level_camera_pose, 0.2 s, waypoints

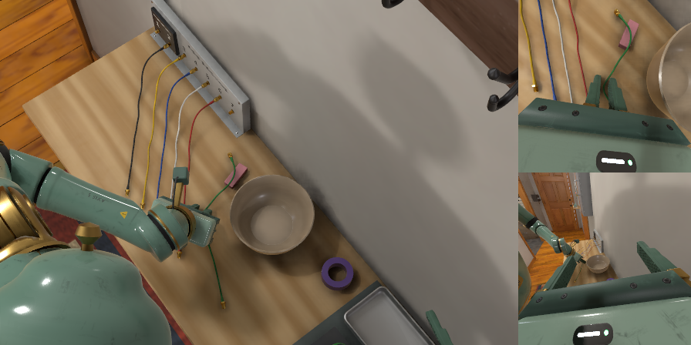R 166 1023 239, -34 7 94, 91 -21 35, 110. L -116 1331 543, 23 83 50, 92 -1 -40, 15. Camera 1344, -1 91 43, 100 1 0
R542756310466507594591479535110 L471833386523583550592499460015

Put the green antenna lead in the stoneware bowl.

L471833386523584549592499460011
